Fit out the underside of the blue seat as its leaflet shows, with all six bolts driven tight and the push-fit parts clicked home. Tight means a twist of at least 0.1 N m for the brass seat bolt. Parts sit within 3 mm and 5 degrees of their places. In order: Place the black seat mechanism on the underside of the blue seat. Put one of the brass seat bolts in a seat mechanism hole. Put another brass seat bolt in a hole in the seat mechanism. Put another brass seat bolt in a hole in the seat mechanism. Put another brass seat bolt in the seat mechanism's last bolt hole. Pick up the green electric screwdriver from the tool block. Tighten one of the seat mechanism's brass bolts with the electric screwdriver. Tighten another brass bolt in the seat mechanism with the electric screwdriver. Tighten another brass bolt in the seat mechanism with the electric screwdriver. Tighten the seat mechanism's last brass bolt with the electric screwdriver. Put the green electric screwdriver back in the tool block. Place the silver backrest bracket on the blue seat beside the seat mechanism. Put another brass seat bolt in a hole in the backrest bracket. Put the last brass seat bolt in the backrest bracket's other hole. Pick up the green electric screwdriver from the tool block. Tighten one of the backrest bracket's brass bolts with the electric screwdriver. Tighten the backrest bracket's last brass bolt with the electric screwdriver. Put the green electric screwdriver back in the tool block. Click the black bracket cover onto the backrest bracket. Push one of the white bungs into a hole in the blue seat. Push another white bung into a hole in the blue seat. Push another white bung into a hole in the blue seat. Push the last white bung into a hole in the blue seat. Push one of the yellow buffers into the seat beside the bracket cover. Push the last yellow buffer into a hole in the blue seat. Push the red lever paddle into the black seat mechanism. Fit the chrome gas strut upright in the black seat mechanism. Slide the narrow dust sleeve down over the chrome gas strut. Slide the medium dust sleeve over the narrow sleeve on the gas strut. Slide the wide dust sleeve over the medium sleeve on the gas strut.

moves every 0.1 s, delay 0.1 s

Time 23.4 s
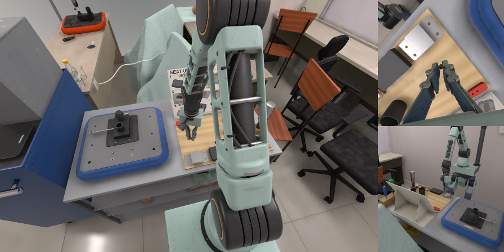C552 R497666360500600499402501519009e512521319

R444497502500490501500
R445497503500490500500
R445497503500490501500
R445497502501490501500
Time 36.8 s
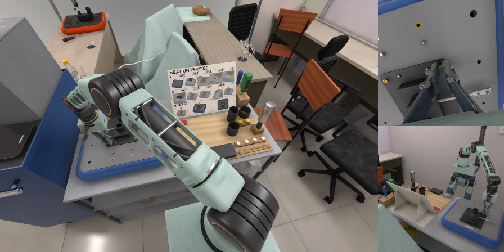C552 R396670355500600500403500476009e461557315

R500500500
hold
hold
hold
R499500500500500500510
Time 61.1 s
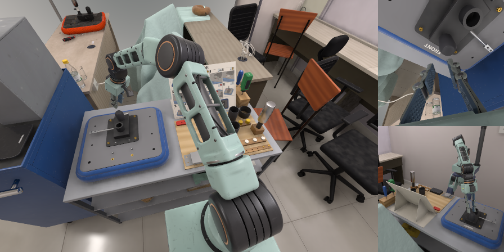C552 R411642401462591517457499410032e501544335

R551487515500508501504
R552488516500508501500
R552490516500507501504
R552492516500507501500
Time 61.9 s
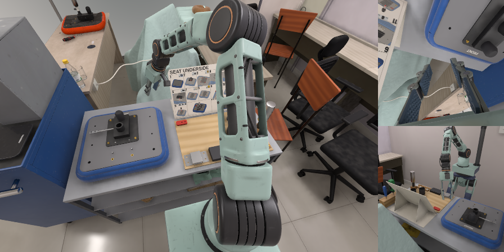C552 R456633415464589528438499422048e528531331

R552495516501507501504
R553496516501507501500
R553495516501508501500
R554495516501508501500
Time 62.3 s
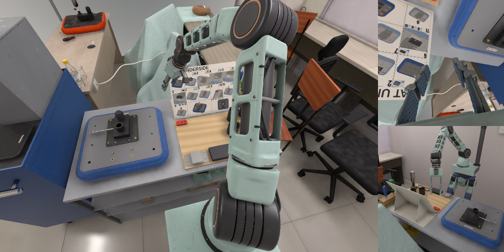C552 R479630422466588533429499429055e539529328

R554496516501507501500
R552497516501508501500
R553497516501508500500
R552496515501507500500e523505497
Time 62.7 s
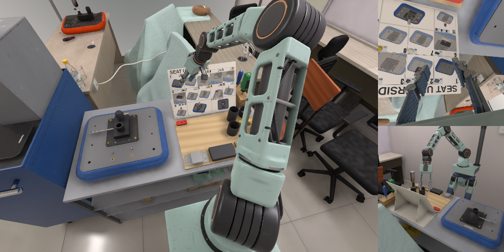C552 R502629429468587538421499438055e549530326

R554496516501508500500
R554497516502508501500
R552497516502508501500
R553496516502508500500
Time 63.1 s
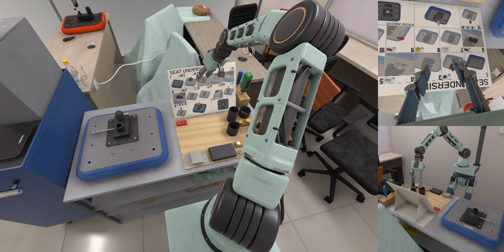C552 R525627436472586544415499447055e559534325

R553496516501508500500
R553497516501508501500
R553498516502507501500
R555497516502508500500
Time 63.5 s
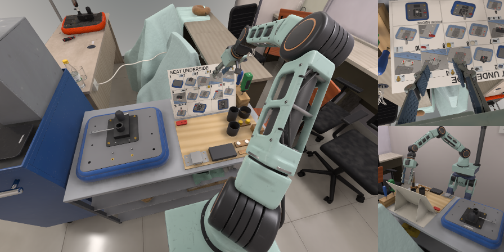C552 R548626443476585548409499458055e566539326

R553497516502508500500
R552498516502508500500
R552499515502507500500
R549499514502507500500
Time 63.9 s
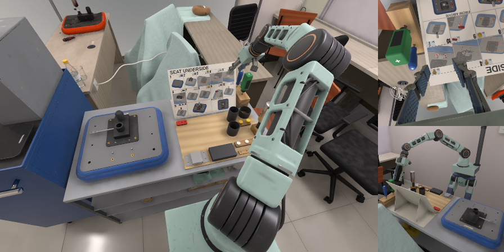C552 R571625450481583552405499468055e571549329

R541501512502506500500
R529502510501505499500
R518502506501503499500
R507501503
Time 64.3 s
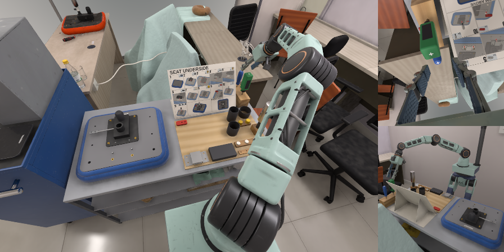C552 R587625455486582555403499475055e572558333

hold
R500500500500501500500
hold
hold
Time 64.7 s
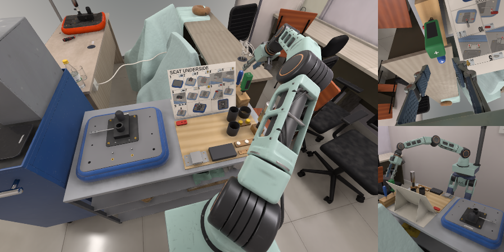C552 R588625455486582555403499476055e572558333

R500515501
R500531501
R500540501
R501536500
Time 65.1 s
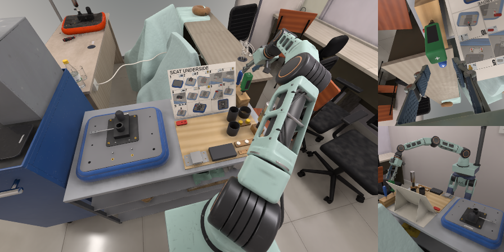C552 R588634455486582555403500476055e573562334

R500529499
R500520500
R500510500
hold
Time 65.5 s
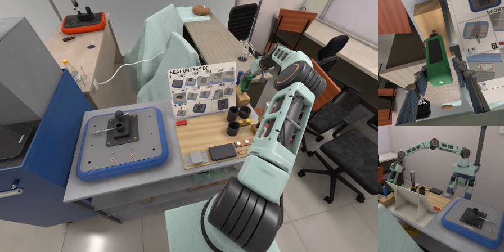C552 R588645455486582555403499476055e574566335

hold
R500499500500500500460
R500500500500500500460
R500500500500500500460
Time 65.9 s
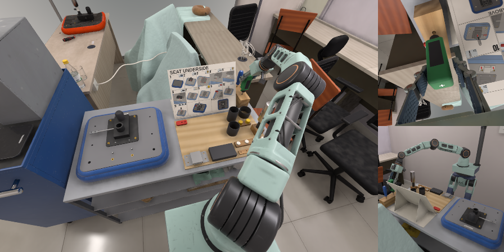C552 R588645455486582555403500477048e574566335

R500500500500500500460
R500500500500500500490
R500500500500500500490
R500499500500500500490
